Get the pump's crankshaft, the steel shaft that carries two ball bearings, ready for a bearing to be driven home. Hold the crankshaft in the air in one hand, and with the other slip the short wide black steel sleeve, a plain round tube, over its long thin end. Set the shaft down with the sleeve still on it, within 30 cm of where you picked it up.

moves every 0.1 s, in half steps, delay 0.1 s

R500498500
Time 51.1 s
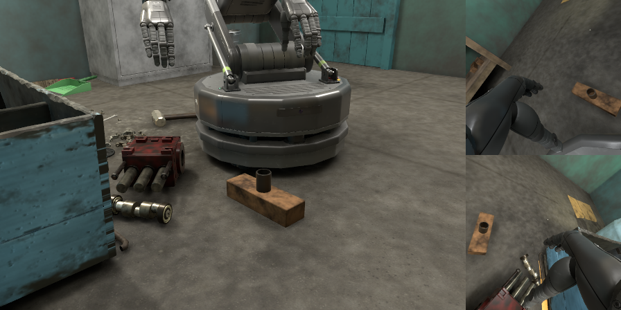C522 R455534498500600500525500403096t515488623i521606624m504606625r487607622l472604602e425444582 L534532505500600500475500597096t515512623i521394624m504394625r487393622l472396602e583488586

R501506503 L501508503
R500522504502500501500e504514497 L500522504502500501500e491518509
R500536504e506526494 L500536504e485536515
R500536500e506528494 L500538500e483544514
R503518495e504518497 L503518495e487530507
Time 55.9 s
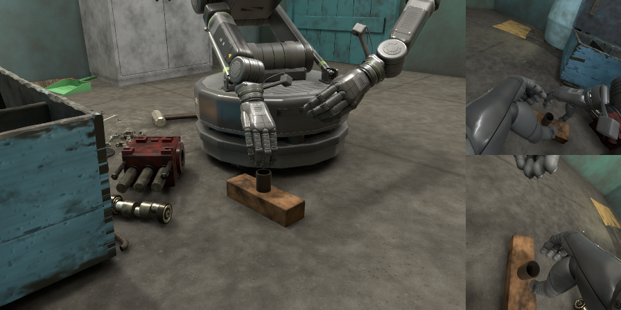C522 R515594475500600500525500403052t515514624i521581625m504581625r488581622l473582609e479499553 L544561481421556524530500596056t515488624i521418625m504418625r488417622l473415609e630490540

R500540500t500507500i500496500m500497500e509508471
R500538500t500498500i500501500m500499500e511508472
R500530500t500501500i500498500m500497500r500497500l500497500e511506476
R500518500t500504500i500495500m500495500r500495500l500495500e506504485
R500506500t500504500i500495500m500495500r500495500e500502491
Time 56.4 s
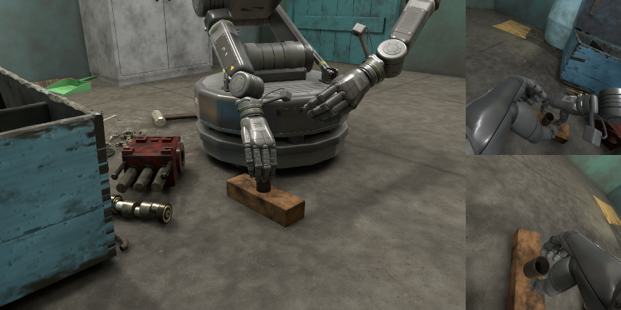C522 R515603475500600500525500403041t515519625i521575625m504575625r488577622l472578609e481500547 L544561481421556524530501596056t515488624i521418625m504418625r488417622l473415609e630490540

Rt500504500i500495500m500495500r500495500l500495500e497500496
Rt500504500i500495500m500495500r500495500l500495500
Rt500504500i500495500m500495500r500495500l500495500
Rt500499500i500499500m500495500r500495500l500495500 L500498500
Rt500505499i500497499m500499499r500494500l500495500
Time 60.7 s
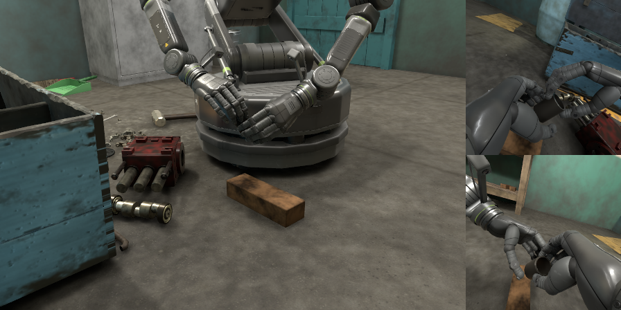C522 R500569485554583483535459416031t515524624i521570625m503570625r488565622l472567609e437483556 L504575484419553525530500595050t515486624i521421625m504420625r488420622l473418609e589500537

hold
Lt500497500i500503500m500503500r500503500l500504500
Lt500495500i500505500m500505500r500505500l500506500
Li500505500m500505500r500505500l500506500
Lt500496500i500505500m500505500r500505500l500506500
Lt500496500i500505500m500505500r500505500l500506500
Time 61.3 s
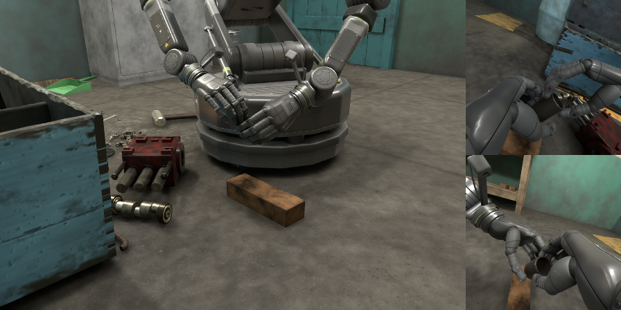C522 R500569485554583483535459416031t515524624i521570625m503570625r488565622l472567609e437483556 L504575484419554525530500595041t515481624i521425625m504425625r488425622l473424609e589500537

Lt500496500i500499500m499500500r500505500l500505500
Lt500496500m500499500r500505500l500505500
Lt500496500r500505500l500505500
Lt500495500r500505500l500505500
Lt500495500r500505500l500505500
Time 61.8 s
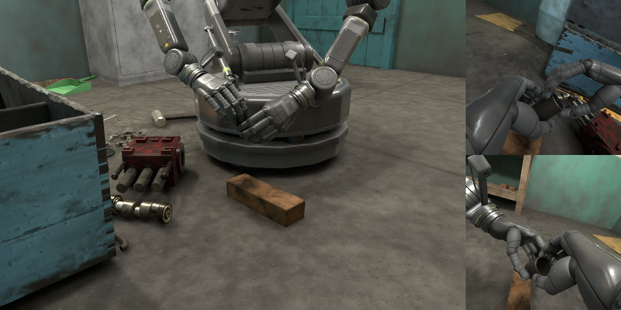C522 R500569485554583483535459416031t515524624i521570625m503570625r488565622l472567609e437483556 L503575484419554525530500595036t515476625i521425625m504425625r488433622l472433609e589500537

Lt500497499i500502500m500502500r500497500l500495500
Lt500489497i500507499m500505499
Lt501481494i500511498m500507498
Lt502478493i500512498m500508498
Rt502516496i499490497m501495498 Li499512498m500508498r500501500l500501500
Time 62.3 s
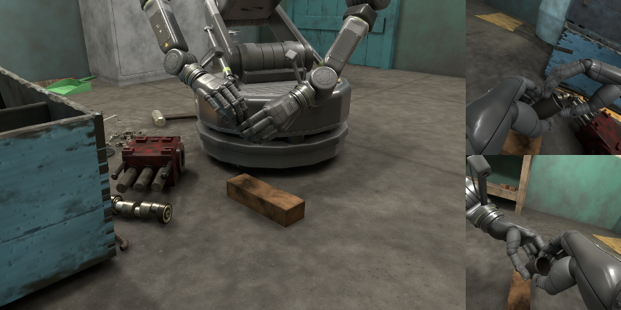C522 R500569485554583483535459416031t515524624i521570625m503570625r488565622l472567609e437483556 L503575484419554525530500595031t515472624i521426625m504426625r488431622l472429609e589500537

Rt501505499i500496499m500498499 Ll500501500
R499496502t500499500i500501500m500501500r500501500l500501500
Rt500499500i500501500m500501500r500502500l500502500
R499496502t500498500i500502500m500502500r500503500l500503500
Rt500498500i500502500m500502500r500503500l500503500
Rt500494500i500505500m500505500r500507500l500507500
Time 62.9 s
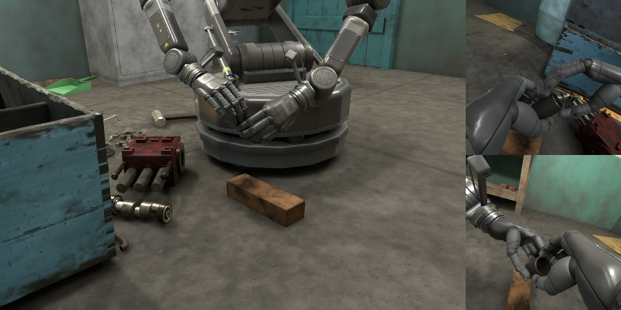C522 R500568485554583483535459416037t515522624i521573625m503573625r488568622l472569609e436482556 L504575484419554525530500595031t515472624i520426625m504426625r488432622l472430609e589500537

Rt500491500i500508500m500508500r500512500l501512500
Rr500512500
Rm501504500l500507500
Ri500501500l500504500
R497492501 L505500498
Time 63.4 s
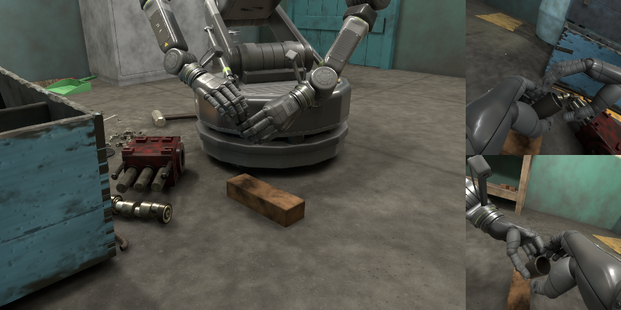C522 R499568485554583483535459416054t515513624i521581625m504581626r488582622l473583609e436482556 L504575484419554525530500595031t516472624i520426625m504426625r488432622l472430609e589500537

R494486503 L511502497
R487484502503502499500 L526504498
R487486499505506498500 L539504499
R485490494509512496500 L550498496494502499500
R482498490512518495500 L553488490488504500500
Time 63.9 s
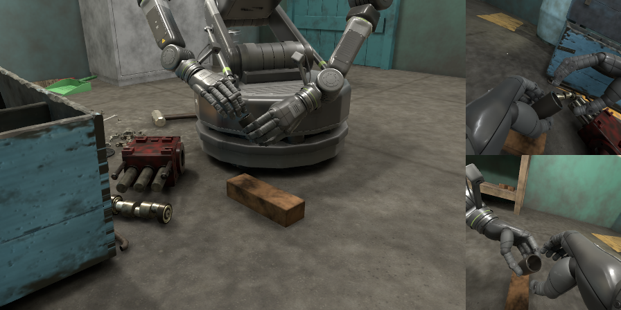C522 R497566485554583483533461414054t515512624i521581625m504582626r488582622l473584609e434480558 L510577484420554525530500595031t516472624i520426625m504426625r488432622l472430609e593500538

R482506483517522494500 L546476482480506498500
R483512481521526491500 L530466475474510497500e536496497
R482514479523530492500 L516458467467512498500e526496489
R482514479523530492500 L509454464462514498500
R483512477523530492500 L505454462461514497500t501480494
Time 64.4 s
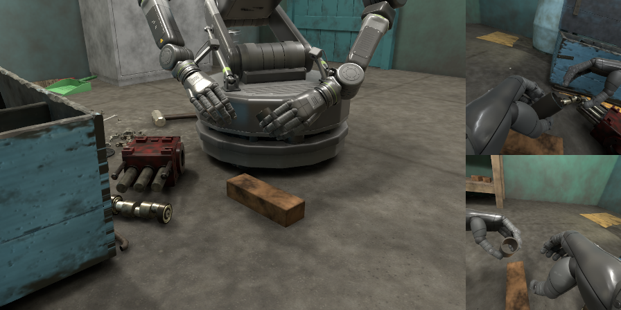C522 R492569481556582486509476403054t515512624i521581625m504582626r488582622l473584609e436481558 L518570477422560518538521590031t516472624i520426625m504426625r488432622l472430609e602499537

R483514477523530492500 L501454462463514496500
R484514480523530492500 L498454462463514496500
R482514479521530491500 L495456463462514498500
R482514479521530491500 L492458464462514498500
R482514479523530492500 L489456462462512498500
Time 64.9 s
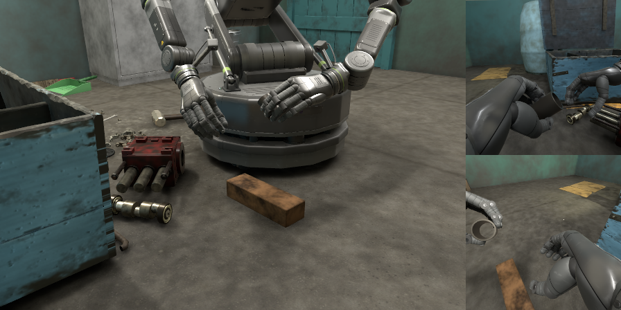C522 R488573475559579486481497402054t515512624i521581625m504582626r488582622l473584609e439484557 L518559466426567506550548573031t515472624i520426625m504426625r488432622l472430609e602498533

R482514479523530492500 L490456460463512496500
R482514479523530492500 L489458462463514496500e492490468
R482514479523530492500 L491458463462514498500e491488466
R484514480523528492500 L491458463462514498500
R481514480523528492500e507512479 L491458463463512496500
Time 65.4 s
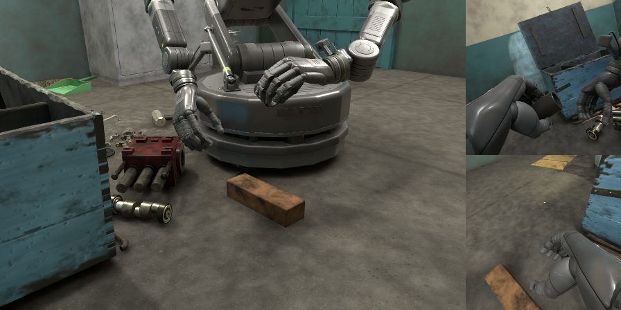C522 R483577469562577486456520412054t515512624i521581625m504582626r488582622l473584609e442487554 L516549456429569491559566546031t515472624i520426625m504426625r488432622l472430609e599496526

R482514479523530492500e508512477 L489458462463514496500
R482514479523530492500e512514479 L491460463465514497500
R482512479523530492500 L490460465465512497500
R482514479523530492500 L494466469470510497500
R482512479523528492500 L495470477476508498500
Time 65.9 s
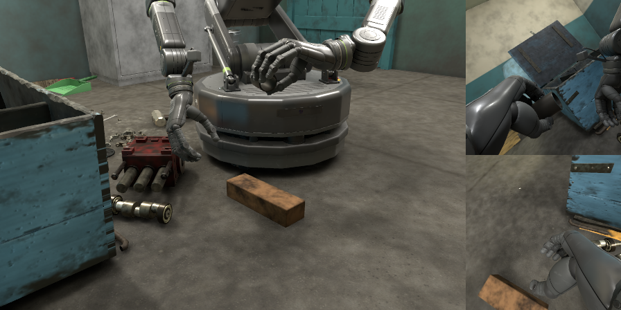C522 R478582463564575485437541434054t515512624i521581625m504582626r488582622l473584609e445491548 L513539445429567477565574516031t515472624i520426625m504426625r488432622l472430609e596492518

R484514480523528492500 L498482487487506499500
R482514479523530492500 L500492496
R482514479523530492500
R482512479523530492500
R482512479523530492500
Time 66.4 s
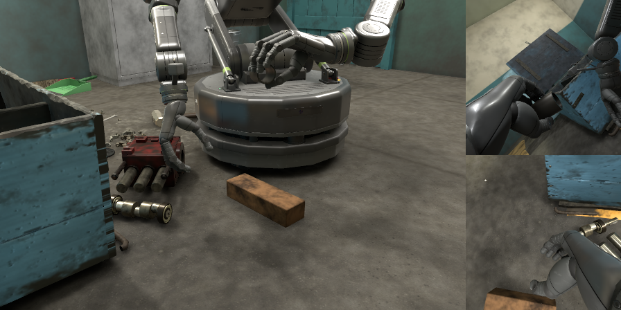C522 R474586457566573483427557463054t515512624i521581625m504582626r488582622l473584609e450495540 L512536442429565474566575507031t515472624i520426625m504426625r488432622l472430609e595491516

R482514479523528492500
R482514479523528492500
R484514480523530492500
R484512480523530492500
R483512481520526493500
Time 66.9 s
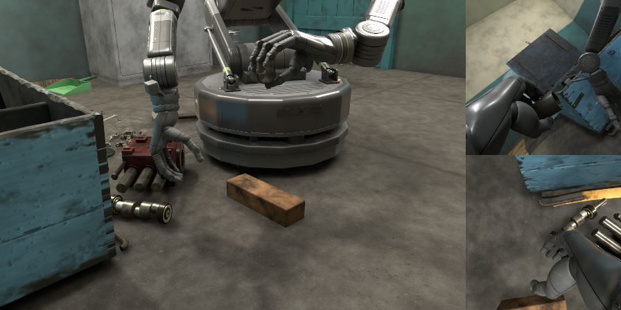C522 R469590452567571480427568496054t515512624i521581625m504582626r488582622l473584609e454497529 L512536442429565474566575507031t515472624i520426625m504426625r488432622l472430609e595491516

R486510483517522494500
R491508488515518494500
R495502493508512498500
hold
R500496500500500500500
